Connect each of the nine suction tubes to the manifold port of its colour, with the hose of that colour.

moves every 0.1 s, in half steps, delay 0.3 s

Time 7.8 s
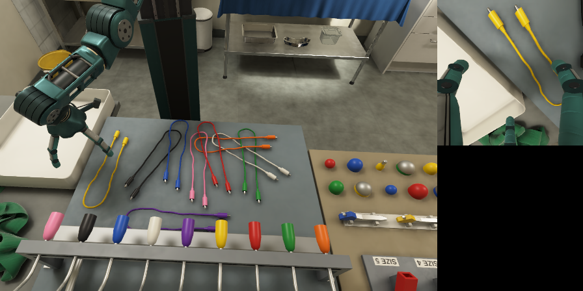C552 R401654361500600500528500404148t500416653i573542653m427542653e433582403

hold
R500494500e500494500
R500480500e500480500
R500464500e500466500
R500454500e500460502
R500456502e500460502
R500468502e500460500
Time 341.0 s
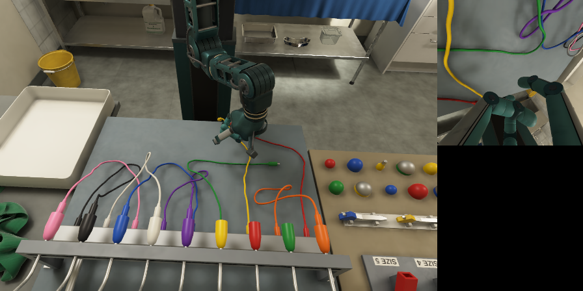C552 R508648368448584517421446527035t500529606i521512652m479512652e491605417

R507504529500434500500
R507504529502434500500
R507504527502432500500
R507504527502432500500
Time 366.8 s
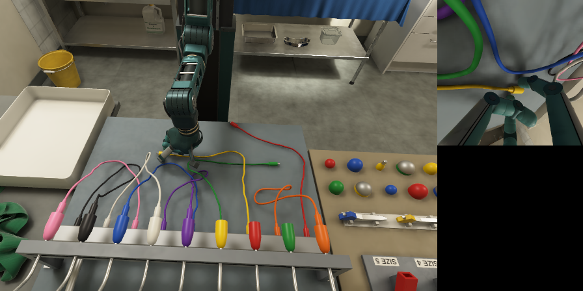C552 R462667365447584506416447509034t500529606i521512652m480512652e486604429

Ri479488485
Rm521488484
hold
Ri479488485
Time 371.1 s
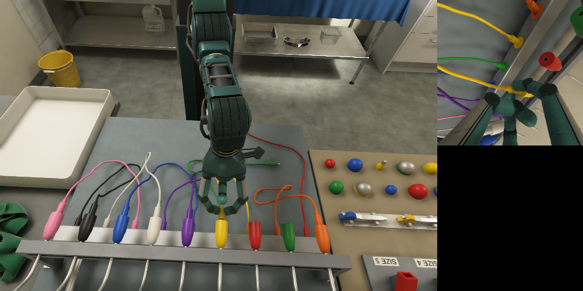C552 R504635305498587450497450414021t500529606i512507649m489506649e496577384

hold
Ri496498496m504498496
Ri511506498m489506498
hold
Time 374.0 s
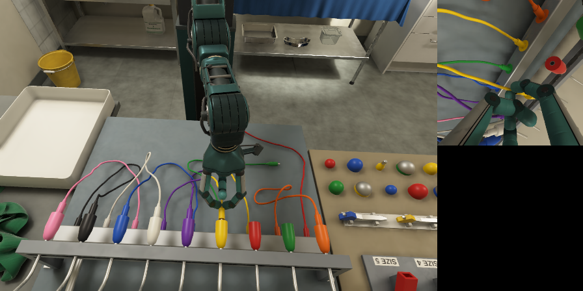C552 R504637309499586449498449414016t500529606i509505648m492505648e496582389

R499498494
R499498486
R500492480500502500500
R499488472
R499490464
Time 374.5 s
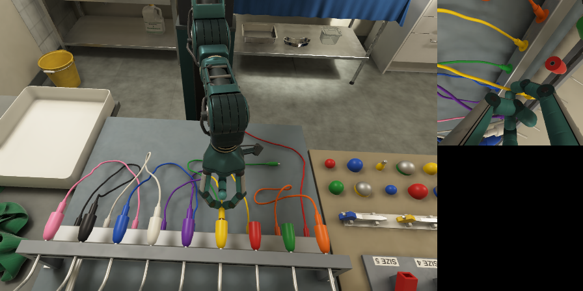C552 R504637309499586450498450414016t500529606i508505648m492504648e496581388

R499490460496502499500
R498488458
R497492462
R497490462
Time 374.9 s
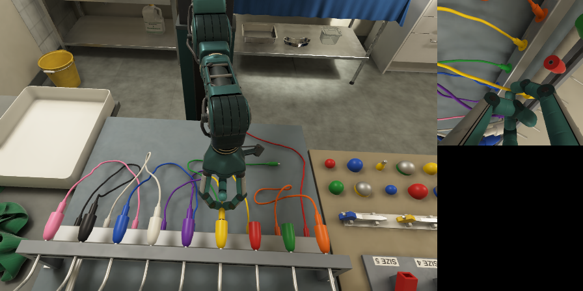C552 R504636308498587451498451413015t500529606i508505647m492504647e496578385

R498490466
R500494488
R499498508
hold
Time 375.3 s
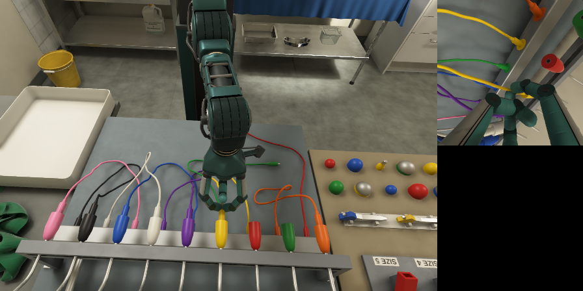C552 R504635307498588452497452412015t500529606i508505647m492504647e496576383

R499498496
R499496494
hold
hold
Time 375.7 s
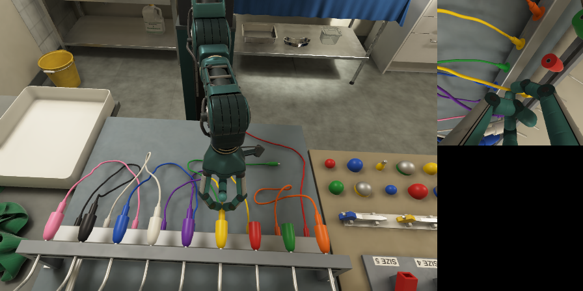C552 R504636307498586450497450414016t500529606i509505648m492504647e496580387

hold
Ri497498496m503499497
Ri511506498m489506498
hold
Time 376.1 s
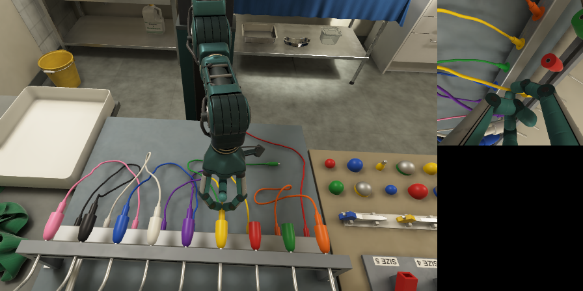C552 R504635307498586450497450414016t500529606i509505648m492504647e496579386

R499500496i511506498m489506498
Ri514508500m489506502
Ri506503504m495503505
Ri499499505m500500505
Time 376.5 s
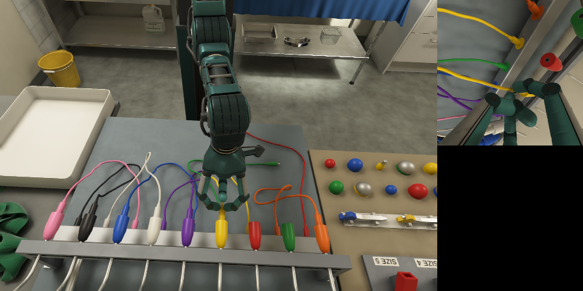C552 R504635307498586449497449414025t500529606i514508645m486508645e496579386

Ri494497504m502499505
Ri496498504
hold
hold
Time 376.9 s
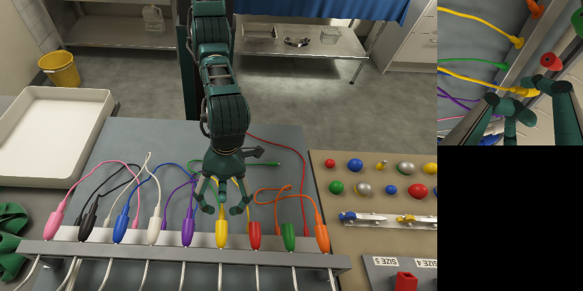C552 R504635306498586449497449414039t500530606i524514648m478513649e496579386

hold
R508486519486492501500
R519474537474482501500
R533474547473466499500
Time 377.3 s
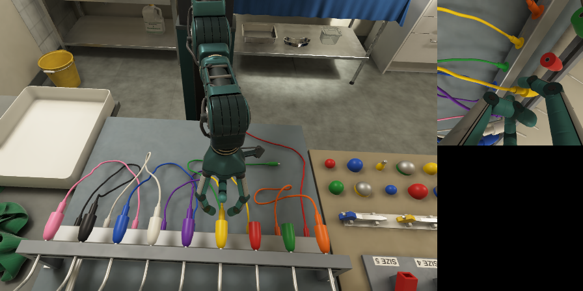C552 R504635306498586449497449414035t500530606i521512652m479512652e496579386

R543480547479450498500
R548496550487442498500
R549512554494442499500
R550522560498442498500
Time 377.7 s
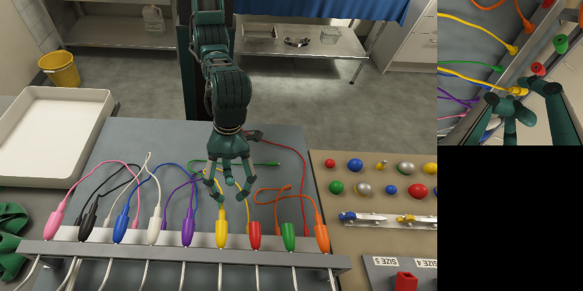C552 R510630314510577437512436424035t500529606i520512652m479512652e496590398

R549528566502440500500
R550530572502440502500
R551532576505440503500
R549538576505440505500
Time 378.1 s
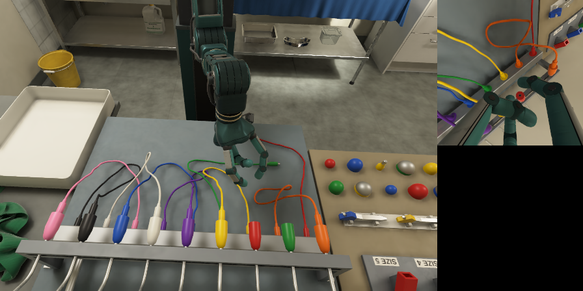C552 R521633327538574444542433439035t500529606i520512652m479512652e495596409

R550542572503440506500
R550548572503442506500
R547554567503446506500
R533560549503462504500
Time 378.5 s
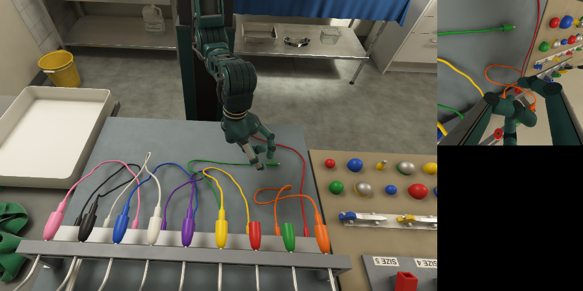C552 R533641344556577468567436463035t500530606i520512652m479512652e496600417

R520558529500478502500
R508538513500490500500
hold
hold
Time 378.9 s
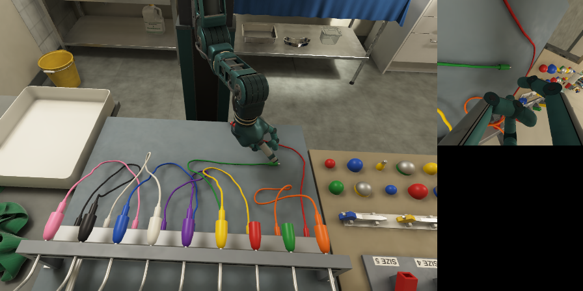C552 R542653357560579490578439487035t500529606i520512652m479512652e498601422

hold
R500508498500492498500
R501522496500484498500
R501540494500480498500
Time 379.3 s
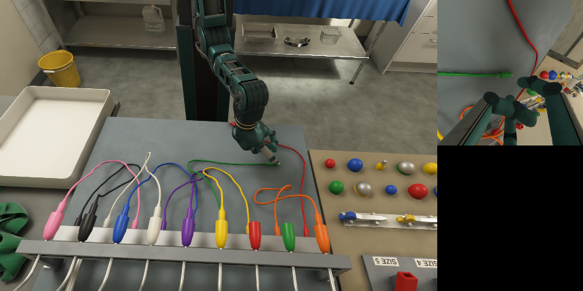C552 R542656358561579492578439489035t500530606i520512652m479512652e498601423

R499550494499480496500
R499540496500488498500
R500524500500496500500
R500510502
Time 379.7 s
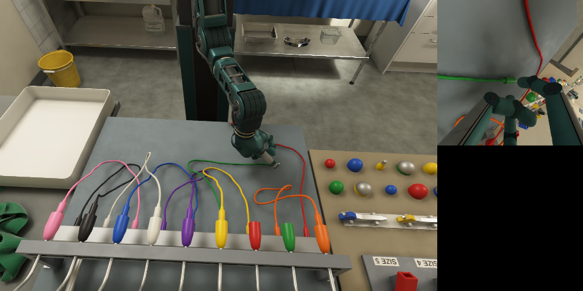C552 R543663357563578499578437499035t500529606i520512652m479512652e498601420

hold
hold
Ri485491497m515491497
Ri479488489m521488490
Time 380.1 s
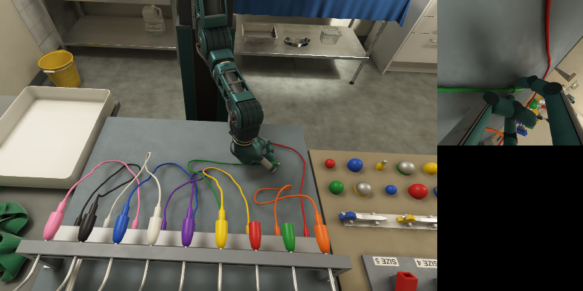C552 R543667357563577502577437502035t500530606i520512652m479512652e499600418

Ri479488487m521488488
Ri479488485m521488485
Ri479488485m521488485
Ri479488485m521488485
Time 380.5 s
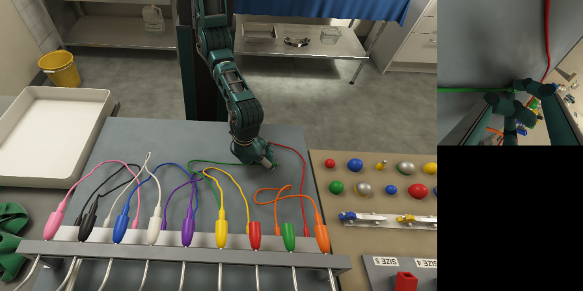C552 R543667357563577501577437502021t500529606i512507650m488507650e499600418

hold
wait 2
R499476494500506500500
R495450487500516500500
R493442471500536500500
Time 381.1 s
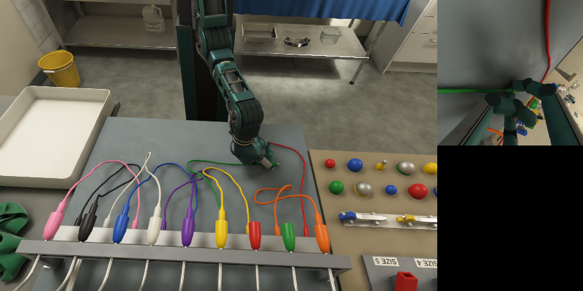C552 R543667357563577501577437502021t500529606i512507650m489507650e499600418

R490446455500556500500
R490452445500566500500
R493458442500568500500
R497462442500568500500
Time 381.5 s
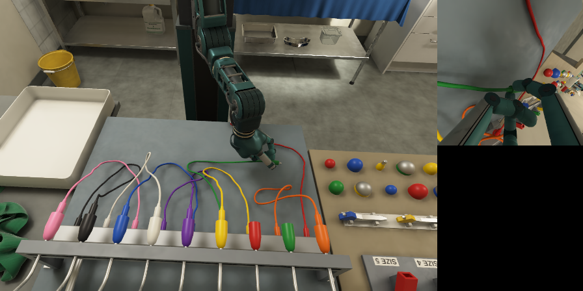C552 R541657352562578489576437486021t500530606i512507650m489507650e498600419

R501464441502568500500
R503466438502568500500
R503468436500566500500
R505468436500566500500
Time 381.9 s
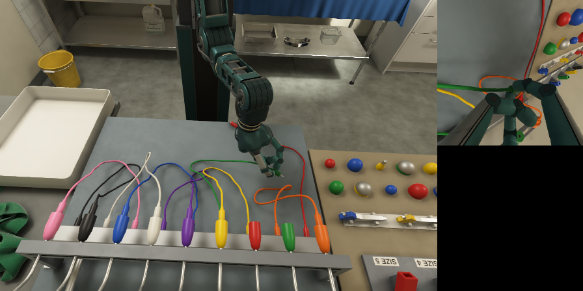C552 R540648339548578459560437450021t500529606i512507650m489507650e500599416

R506466434500568500500
R507466426500568500500
R506470424500562500500
R503480438500542500500
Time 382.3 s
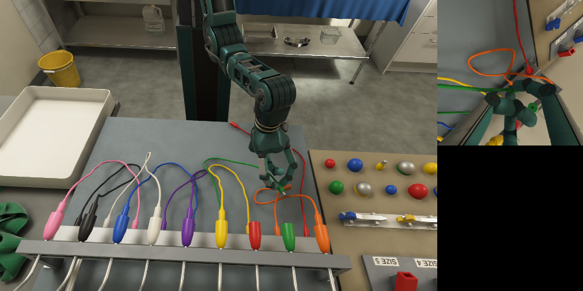C552 R540641324523578441528437427021t500529606i512507650m489507650e505594407

R501490459500522500500
R498494480
hold
hold
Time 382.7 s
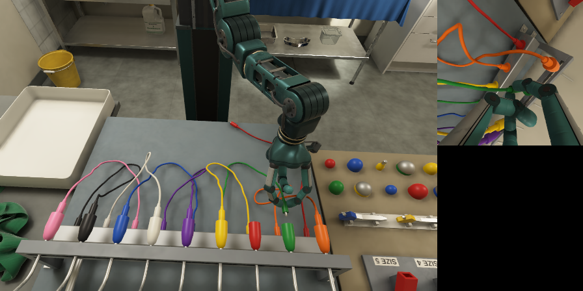C552 R540636309499578437499437422021t500529606i512507650m489507650e513582393

hold
R499502494502500500500
R500502488
R499500486
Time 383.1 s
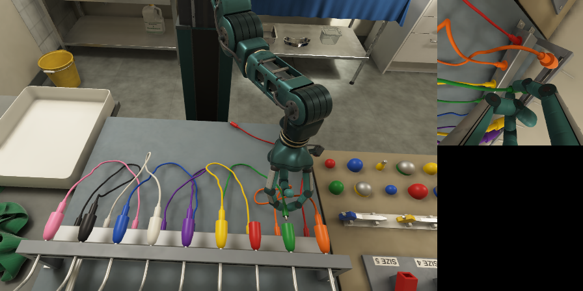C552 R540635308498578437497437422021t500529606i512507650m489507650e514579391

R499498486
R499496486
R499498486
R501498482
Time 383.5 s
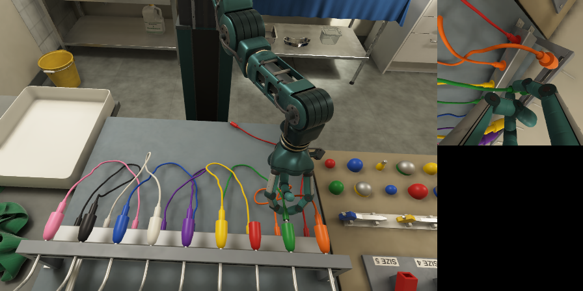C552 R540635306498578438497438422021t500529606i512507650m489507650e514577388

R501498482
R499500482
R497502484
R498500490
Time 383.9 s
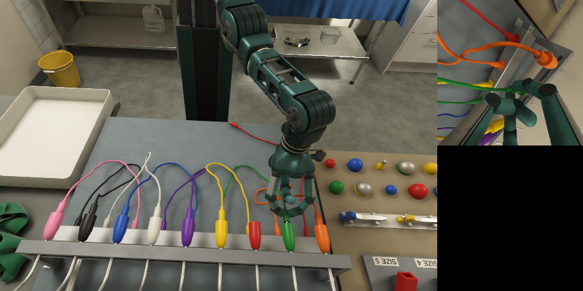C552 R540635304497579439497438421021t500529606i512507650m489507649e515573386

R499498496
R499500496
hold
hold
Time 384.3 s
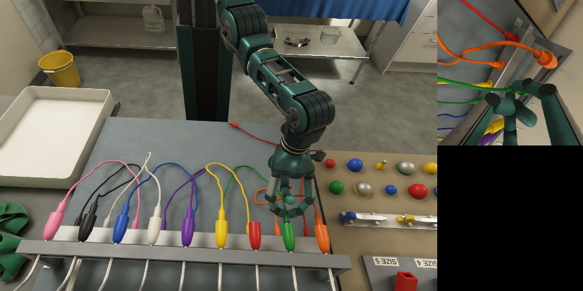C552 R540635304498579438497438421021t500529606i512507650m489507649e515573386

hold
Ri496498496m504498496
Ri511506498m489506498
hold
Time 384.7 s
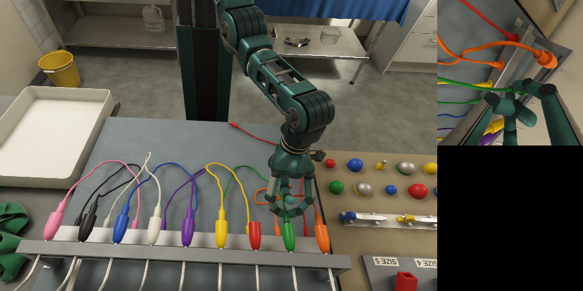C552 R540635304498579438497438422021t500529606i512507650m489507649e515574386

Ri511506497m489506497
Ri506504502m493504502
Ri501501504m499501504
Ri497498504m503498504
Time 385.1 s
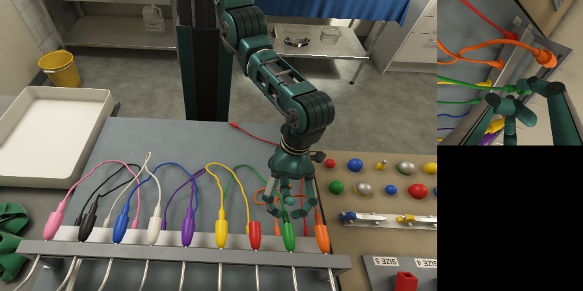C552 R540635303498578438497438422033t500529606i520511647m481511647e515574386

R500500502i497498503m503498503
Rm502499502
hold
hold
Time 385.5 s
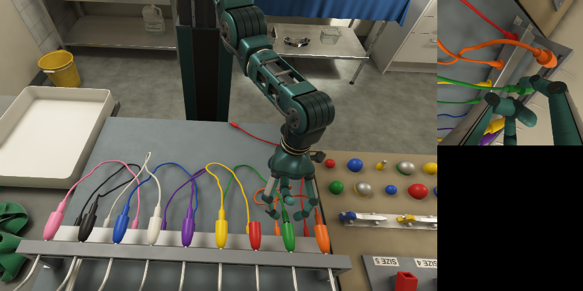C552 R540635304498578438497438422037t500529606i522513651m478513650e515574386

R499504516500496500500
R497508529500492500500
R498506523
hold
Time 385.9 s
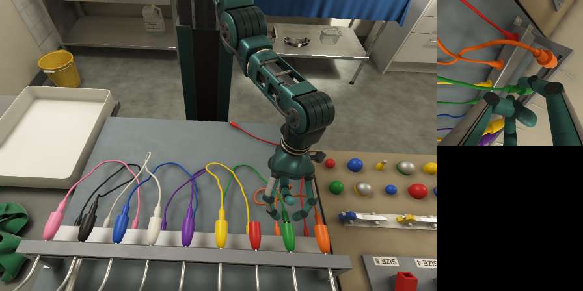C552 R540635304498578438497438422035t500530606i521512652m479512652e515574386

hold
hold
hold
hold
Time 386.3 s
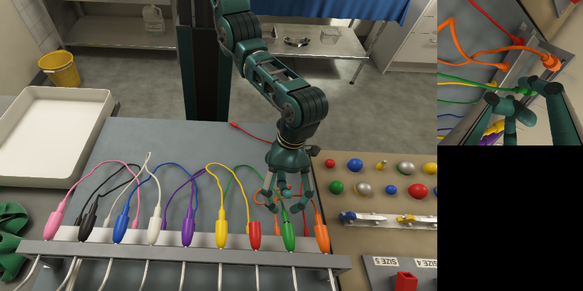C552 R540636308500578438500438422035t500529606i521512652m479512652e513579390

R498500500i486492499m514492498
Ri480488490m521488489
Ri479488488m521488488
Ri480489485m519489486
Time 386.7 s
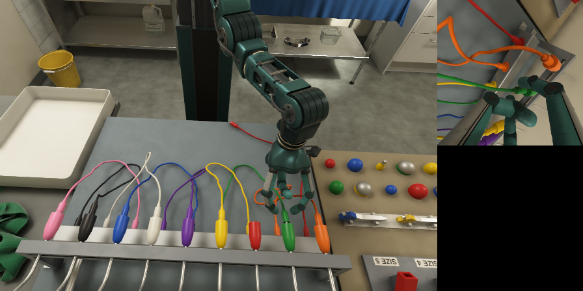C552 R540636308500578438500438422035t500530606i521512652m479512652e513579390

Ri480488484m520488484
Ri480488484m520488484
hold
hold
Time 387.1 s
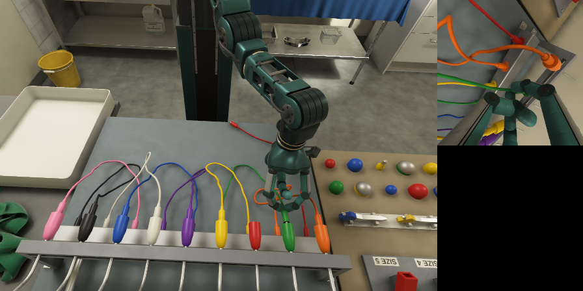C552 R540637308500578438500438422016t500529606i509505648m492505648e513579390

hold
R501498494
R502498487500502500500
R500494480498504500500
R501490471498504500500
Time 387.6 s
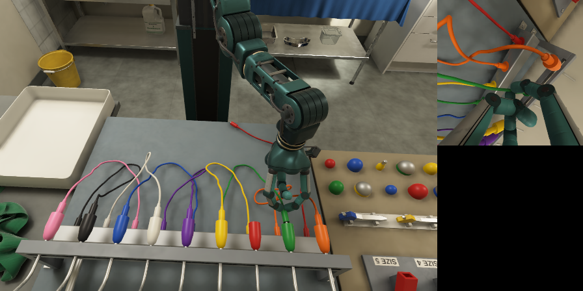C552 R540637307500578438500438422016t500529606i509505648m492505647e513579390

R501488463498504500500
R501488459
R498488458
R495492462495502497500
